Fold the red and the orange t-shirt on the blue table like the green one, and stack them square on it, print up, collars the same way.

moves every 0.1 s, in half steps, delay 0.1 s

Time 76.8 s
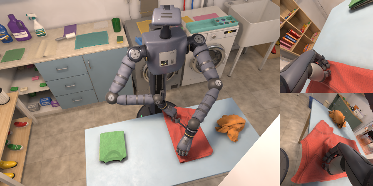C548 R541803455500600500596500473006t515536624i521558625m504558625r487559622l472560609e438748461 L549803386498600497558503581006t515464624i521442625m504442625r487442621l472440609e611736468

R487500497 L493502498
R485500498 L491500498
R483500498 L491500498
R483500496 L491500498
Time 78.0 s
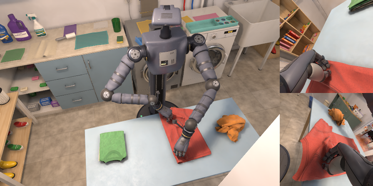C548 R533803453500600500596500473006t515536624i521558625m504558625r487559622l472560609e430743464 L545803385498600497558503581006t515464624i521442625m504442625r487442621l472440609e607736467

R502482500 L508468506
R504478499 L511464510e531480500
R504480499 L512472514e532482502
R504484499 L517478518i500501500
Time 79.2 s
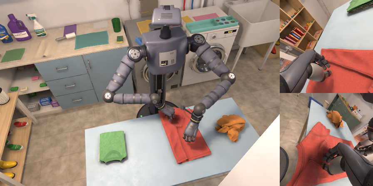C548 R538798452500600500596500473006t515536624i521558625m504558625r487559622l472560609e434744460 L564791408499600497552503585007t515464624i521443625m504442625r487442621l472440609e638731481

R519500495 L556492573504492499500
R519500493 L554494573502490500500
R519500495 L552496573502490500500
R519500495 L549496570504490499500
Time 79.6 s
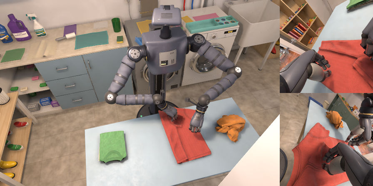C548 R541798450500600500596500473006t515536624i521558625m504558625r487559622l472560609e437745459 L574789422499600498547502588007t515464624i521443625m504442625r487442621l472440609e648730490

R519500495 L544496567504490499500
R517500494 L537496563502490500500
R516500496 L530500560500490500500
R514500497 L525504558500490500500
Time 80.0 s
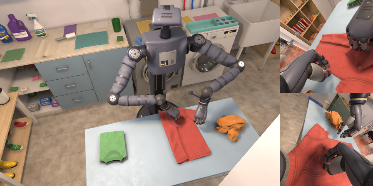C548 R545798449500600500596500473006t515536624i521558625m504558625r487559622l472560609e441746457 L583788436500600499540501592007t515464624i521443625m504442625r487442621l472440609e658729503

R512502497 L519510559502488500500
R509502496 L515520560502486500500
R505502497 L513526561500486500500
R504502499 L512530557500486500500e510506541
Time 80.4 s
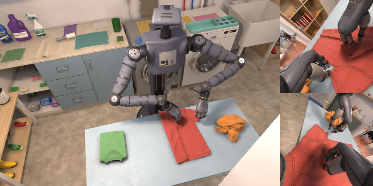C548 R548798448500600500596500473006t515536624i521558625m504558625r487559622l472560609e444747456 L588792451500600500530500596007t515464624i521443625m504442625r487442621l472440609e663730517

R502504500 L511532551500488500500
R502508500 L508530539500490500500
R500510500 L505528528502494500500
R500512500 L503526514
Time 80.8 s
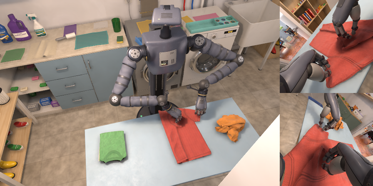C548 R548800448500600500596500473006t515536624i521558625m504558625r487559622l472560609e445748456 L589799459500600500522500597007t515464624i521443625m504442625r487442621l472440609e664732523

R501512498 L503524505
R502512500 L503522503
R502510500 L500518502
R500508500 L500514502
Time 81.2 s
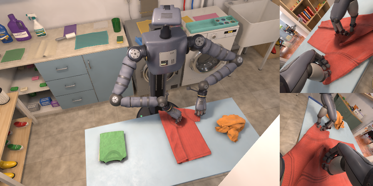C548 R549802448500600500596500473006t515536624i521558625m504558625r487559622l472560609e445749457 L590803460500600500522500597007t515464624i521443625m504442625r487442621l472440609e663733524

R500504500 L500510500
hold
R500502500 L500504500500498500500
Li500499500
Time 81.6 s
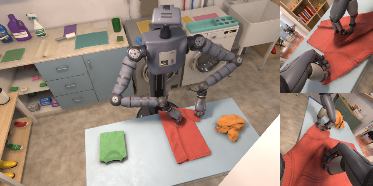C548 R549803448500600500596500473006t515536624i521558625m504558625r487559622l472560609e445749457 L590804460500600500522500598006t515464624i521443625m504443625r487442621l472440609e663734524

R498500499
hold
R498500499 Lm500499501
R496500499
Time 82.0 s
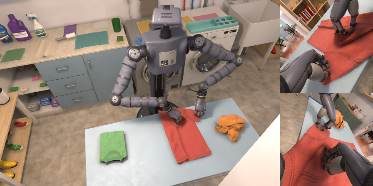C548 R548803448500600500596500473006t515536624i521558625m504558625r487559622l472560609e445749457 L590804460500600500522500598006t515464624i521443625m504442625r487442621l472440609e663734524

R496500499 Li500499501
R496500499
R494500500e495492495
R491500498 Lt500501500
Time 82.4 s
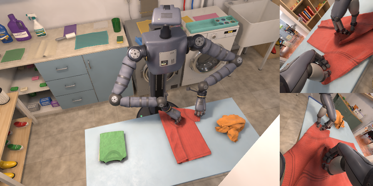C548 R547803448500600500596500473006t515536624i521558625m504558625r487559622l472560609e444749457 L590804460500600500522500598006t515464624i521443625m504442625r487442621l472440609e663734524

R491500498 Li500498500
R492500500
R490500501
R487500499
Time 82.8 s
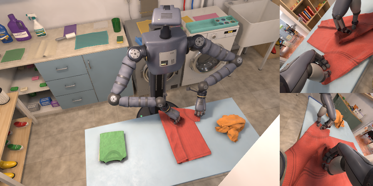C548 R545803448500600500596500473006t515536624i521558625m504558625r487559622l472560609e442747457 L590804460500600500522500598007t515464624i521443625m504443625r487442621l472440609e663734524

R487500499 Li500498501m500498501
R487500499
R487500499
R487500497 Lt501500501
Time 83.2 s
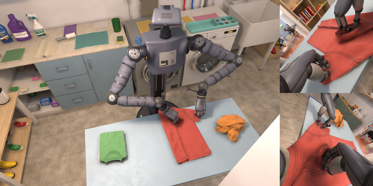C548 R542803448500600500596500473006t515536624i521558625m504558625r487559622l472560609e439746458 L590804460500600500522500598007t515464624i521442625m504442625r487442621l472440609e663734524

R485502498
R483500498
R485500500
R491500498
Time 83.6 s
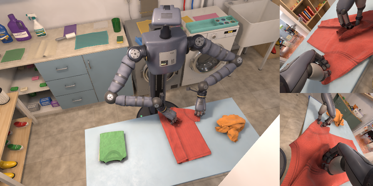C548 R539803448500600500596500473006t515536624i521558625m504558625r487559622l472560609e437745459 L590804460500600500522500598007t515464625i521442626m504442626r487442621l472440609e663734524

Lm500499500
Lt501501500
R500500500
R500498500
R500488498 Lt501501500i501498500
R499478496
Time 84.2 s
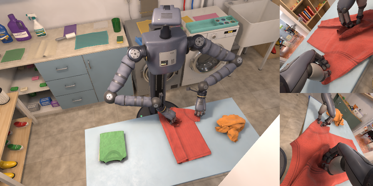C548 R538803448500600500596500473006t515536624i521558625m504558625r487559622l472560609e436744459 L590804460500600500522500598007t515464625i521442626m504442625r487442621l472440609e663734524

R499476496
R498478499 Li500499500
R496484499
R495490497
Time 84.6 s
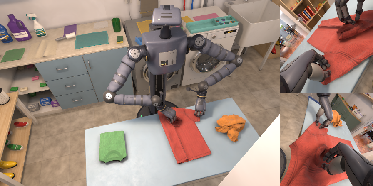C548 R538798447500600500596500473006t515536624i521558625m504558625r487559622l472560609e435742458 L590804460500600500522500598007t515464624i521442625m504442625r487442621l472440609e663734524

R489496497
R480500495
R474504494 Li500500501
R469506493
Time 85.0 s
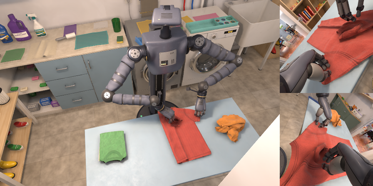C548 R535797446500600500596500473006t515536624i521558625m504558625r487559622l472560609e433740459 L590804460500600500522500598008t515464624i521441625m504442625r487442621l472440609e663734524

R472506495 Li499500501
R478508495
R486512495
R493514498 Li500499500
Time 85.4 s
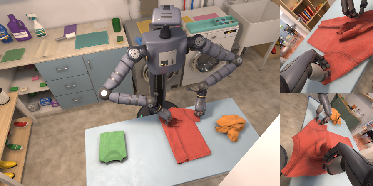C548 R529798445500600500596500473006t515536624i521558625m504558625r487559622l472560609e428738461 L590804460500600500522500598007t515464624i521443626m504442625r487442621l472440609e663734524

R498516500 Lt500501500
R498518500
R500516498
R500512498 Lm500500501
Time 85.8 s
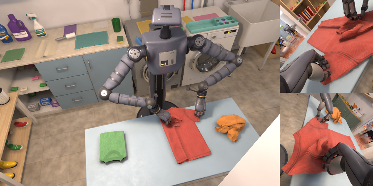C548 R529802445500600500596500473006t515536624i521558625m504558625r487559622l472560609e427739462 L590804460500600500522500598007t515464624i521442626m504442625r487442621l472440609e663734524

R498506499
R496502499 Li501499500
R493500498
R491500498 Lm501500500
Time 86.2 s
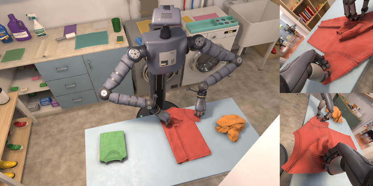C548 R528803445500600500596500473006t515536624i521558625m504558625r487559622l472560609e427739463 L590804460500600500522500598007t515465624i521442625m504442626r487442621l472440609e663734524

R489500499 Li500499500
R489500499
R489500499 Lm500499500
R489500499 Lt499500500m499499500
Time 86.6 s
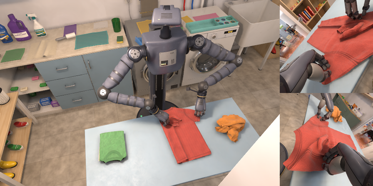C548 R525803444500600500596500473006t515536624i521558625m504558625r487559622l472560609e425737464 L590804460500600500522500598007t515465624i521442625m505443625r487442621l472440609e663734524

R492500500
R492500500
R494500500
R496500499t500499500i500501500l500501500
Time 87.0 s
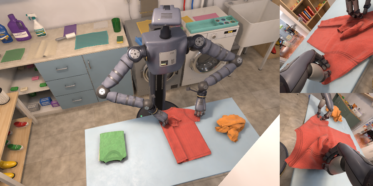C548 R524803444500600500596500473006t515536624i521558625m504558625r487559622l472560609e424737464 L590804460500600500522500598007t515464624i521442625m504442625r487442621l472440609e663734524

R498496499
R498490499t500498500i500502500m500502500r500502500l500502500
R498480499
R498472499t500497500i500502500m500503500r500503500l500502500 Li499499500
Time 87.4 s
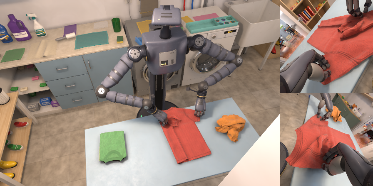C548 R523801444500600500596500473009t515535624i521559625m504559625r487560622l472562609e423736465 L590804460500600500522500598007t515464624i521442625m504442625r487442621l472440609e663734524

R500468498l500502500
R500470500
R500480500
hold
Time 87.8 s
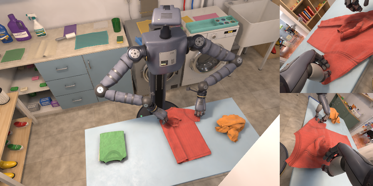C548 R523795444500600500596500473014t514532624i521561625m504562625r487562622l472564609e422733464 L590804460500600500522500598007t515464624i520442625m504442625r487442621l472440609e663734524

Li501500500
Lt500500501i501500501
hold
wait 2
R500500498 Lt500501500
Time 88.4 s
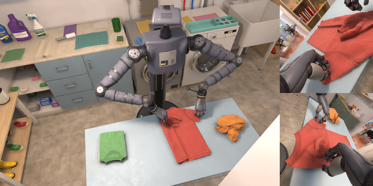C548 R523795444500600500596500473014t514532624i521561625m504562625r487562622l472564609e422733464 L590804460500600500522500598007t515464625i521442626m504442625r487442621l472440609e663734524

hold
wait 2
R504494501t501499500i500502500m500501500r500501500l500501500 L504490499t500502499i500499499m500499500r500499500l500499500
R509486504500502500500t501497500i500503500m500502500r500503500l500502500 L505474497500498500500t500503499i500497499m500497500r500498500l500498500
R514482507 L504466491500496500500m500498500
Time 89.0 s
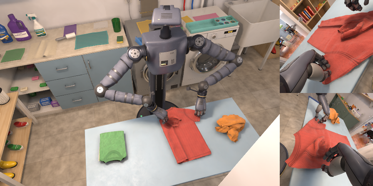C548 R524793444500600500596500472016t515531624i521562625m504562625r487563622l472565610e422733464 L591801460500600500521500598009t515465624i521441625m504441625r487441621l472439609e664733524

R517484508500502500500t500497500i500503500m500503500r500503500l500503500 L504466491500496500500t500503500i500497500m500498500r500498500l500497500
R521486509500502500500 L505470486500494500500l500498500
R523488509500504500500t500498500i500502500m500503500r500502500l500503500e519504485 L504476483500494500500t500502501i500498501m500497500r500497500l500497500
R525490508 L502482477500494500500
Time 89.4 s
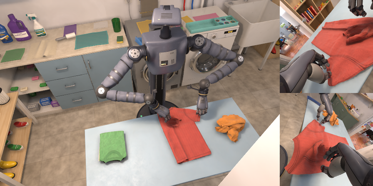C548 R527790446500600500596500471021t515529624i521565625m504565625r487566622l472568610e424734462 L591796458500600500518500598014t515468624i521439625m504439625r487439621l472436609e664731524

R527494510t500498500i500502500m500502500r500502500l500502500 L504484468500492500500t500503500i500497500m500496500r500496500l500497500e496494476
R532496511t500498500 L506488457500490500500
R536498511500502500500t500497500i500503500m500502500r500503500l500503500 L505488445500490500500t500503500i500497500m500498500r500497500l500497500
R545498513l500502500 L505488437500488500500t500503500i500497500m500497500r500497500l500497500
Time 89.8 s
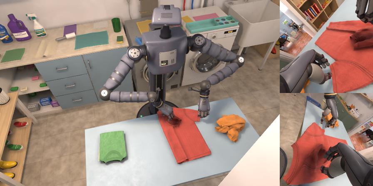C548 R533789448500600500595500470025t515527624i521567625m504567625r487568622l472570609e429736459 L592793450500600500511500599021t515471624i521436625m504435625r487435621l472433609e663730519

R551498514t500497500i500503500m500503500r500503500l500503500 L507488430500486500500t500504500i500496500m500496500r500496500l500496500
R557498514 L505490424500486500500t500504500i500496500l500496500
R562498515t500497500i500503500m500503500r500502500l500503500 L504490420500488500500t500503500i500497500m500497500r500497500e476502446
R564498517500502500500 L504492418500488500500t500503500i500497500m500497500r500497500l500497500e474500447
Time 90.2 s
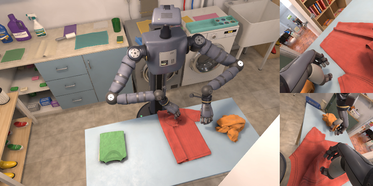C548 R545789451500600500595500469032t515524624i521570625m504570625r487571622l472573610e439742455 L593790434500600501502499600029t515475624i521431625m504431625r487431622l472428609e659732509

R564498517t500497500i500502500m500502500r500502500l500502500 L506492418498486499500t500504500i500497500m500497500r500497500l500497500e471502450
R562500517 L505494422498486499500i500497500
R563500519i500501500m500501500 L505494429500488500500m500498500r500498500l500498500
R558500518 L503496437500490500500
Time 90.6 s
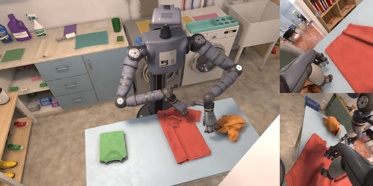C548 R560789455500600500595500468037t515521624i521573625m504573625r487573622l472575610e458749451 L595789415500600501491499600037t514479624i521427625m504428625r487427622l472425609e651733496

R555500515 L502498442498492499500
R551502514 L501502448498492500500
R549504514 L501506454500494500500
R549508514e553508497 L501512456500494500500
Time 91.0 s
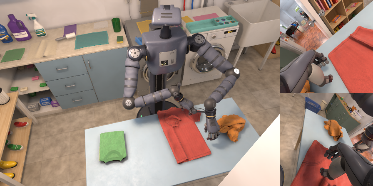C548 R572789458500600500595500468037t515521624i521573625m504573625r487573622l472575610e470752451 L595789404500600500485499599037t514479624i521427625m504427625r487426622l472424609e645734489

R551512512 L501516454498494500500e472502472
R551516512 L499518457498494499500
R547520513 L500520461500494498500
R542522512 L499524465500496500500
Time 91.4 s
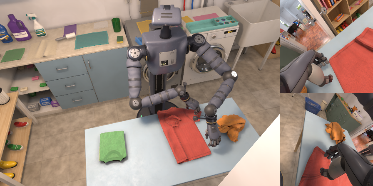C548 R583793461500600500595500468037t515521624i521573625m504573625r487573622l472575610e481754451 L595793394500600500481500598037t514479624i521427625m504427625r487426622l472424609e639735483

R538520511 L499524471500496500500
R529518509 L499522480
R522518507 L498520486498498500500
R516518504 L499518494
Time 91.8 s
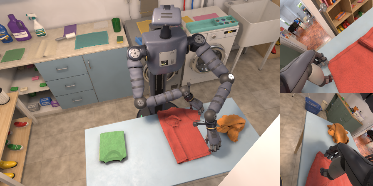C548 R589796463500600500595500468037t515521624i521573625m504573625r487573622l472575610e486756453 L595798390500600501479500598037t514479624i521427625m504427625r487426622l472424609e635736481

R511518501 L497516497
R509518502 L500514498
R507518502 L500514500
R504516501 L500512500
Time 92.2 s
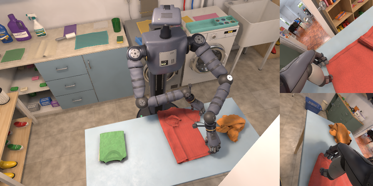C548 R591800463500600500595500468037t515521624i521573625m504573625r487573622l472575610e489757455 L595801389500600500479500598037t514479624i521427625m504427625r487426622l472424609e633738480

R502514501 L500512500
R502512501 L500510500
R500510500 L498508500
R500508500 L500506500
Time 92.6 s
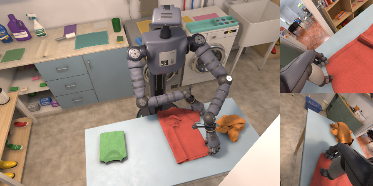C548 R592803464500600500595500468037t515521624i521573625m504573625r487573622l472575610e489758456 L595804389500600500479500598037t514479624i521427625m504427625r487426622l472424609e632739481

R500508500 L500506500
hold
Lt501501500
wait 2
R498504500t501503500r500495500l500495500 L500502502t501497500i500501500m500501500r500506500l500506500
R496504501t501510499i500496500m500498500 L499502504t501491499i500504500m500502500
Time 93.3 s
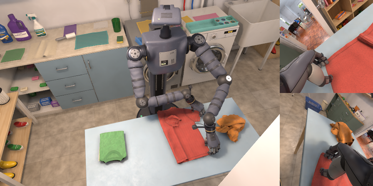C548 R592804464500600500595499468037t515520624i521573625m504573625r487573622l472575610e489759457 L595804389500600500479500598038t515479624i521427625m504427625r487426622l472424609e632739481

R494504501t502521495i500490498m500495499 L499502504t501482496i499509498m500505499
R494504501t503529491i499484497m500491498r500498500l500498500 L499502504t502474492i499514497m500508498r500503500l501502500
R494504501t502523492i499486497m500491498r500497500l500497500 L499502504t502477492i499513497m500508498r500503500l501503500
R494502501i500491498m501493499r500495500l500495500 L499500504i500509498m500507499r500504500l500504500
